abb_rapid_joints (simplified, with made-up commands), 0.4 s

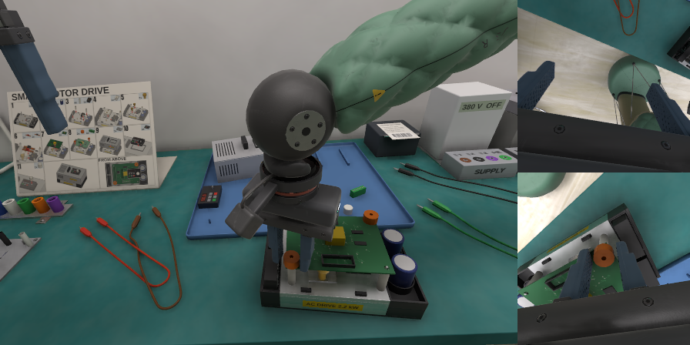R joints 125 11 -106 116 -61 69 129, 516 164 953, -1 0 -100, 56 83 0, 30. L joints 2 123 22 116 130 -95 33, 532 445 1183, 0 0 -100, 0 -100 0, 110. Torso joints 474. Camera 278 228 1251, 84 -10 -53, -16 -98 -7
T_ROB_R: MoveAbsJ [125.4,11.4,-106.1,116.5,-60.8,68.9,128.6], v10, fine, tool0;
T_ROB_R: g_MoveTo 30.2;
T_ROB_L: MoveAbsJ [2.2,123.1,22.1,115.5,129.9,-94.5,33.3], v10, fine, tool0;
T_ROB_L: g_MoveTo 110.0;
Set_torso [474.2];

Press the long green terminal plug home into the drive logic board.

T_ROB_R: MoveAbsJ [127.2,15.1,-105.8,115.1,-58.6,71.8,128.4], v150, fine, tool0;
